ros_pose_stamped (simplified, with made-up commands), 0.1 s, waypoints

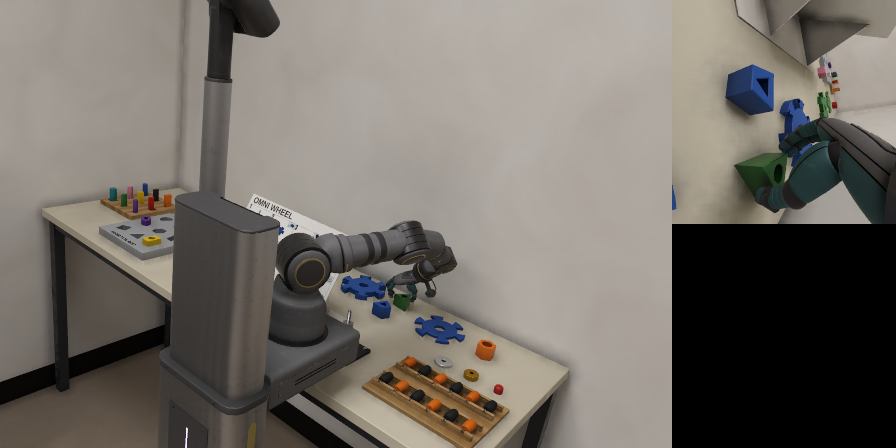R 612 62 836, 40 14 -91, -33 94 0, 50, tips 13 9 104, 18 72 105, 4 72 105. Base. Camera -783 -724 1597, 75 58 -33, 64 -76 13
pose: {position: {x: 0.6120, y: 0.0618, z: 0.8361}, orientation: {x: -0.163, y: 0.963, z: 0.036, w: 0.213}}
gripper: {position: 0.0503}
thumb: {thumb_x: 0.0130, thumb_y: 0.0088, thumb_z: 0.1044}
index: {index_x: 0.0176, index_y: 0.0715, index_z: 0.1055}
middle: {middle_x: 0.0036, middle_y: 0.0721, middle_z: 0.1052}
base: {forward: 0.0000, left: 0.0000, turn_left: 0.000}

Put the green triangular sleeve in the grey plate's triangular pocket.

pose: {position: {x: 0.6118, y: 0.0610, z: 0.8327}, orientation: {x: -0.159, y: 0.965, z: 0.036, w: 0.207}}
gripper: {position: 0.0510}
thumb: {thumb_x: 0.0130, thumb_y: 0.0076, thumb_z: 0.1043}
index: {index_x: 0.0176, index_y: 0.0716, index_z: 0.1054}
middle: {middle_x: 0.0036, middle_y: 0.0713, middle_z: 0.1051}
base: {forward: 0.0000, left: -0.0004, turn_left: 0.000}
